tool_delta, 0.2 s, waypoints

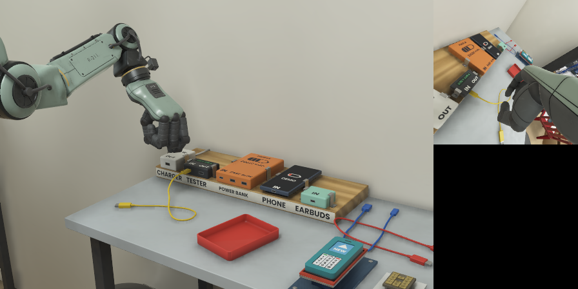R -134 426 1221, -9 100 0, 79 7 -61, 6, tips 22 38 128, 24 74 131, 8 53 89, -13 48 80. Base. Camera 543, -1 32 95, 100 3 0

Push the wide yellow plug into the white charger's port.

R501501520500500500501t500499500i500500500m500500500r500500500 B500500500
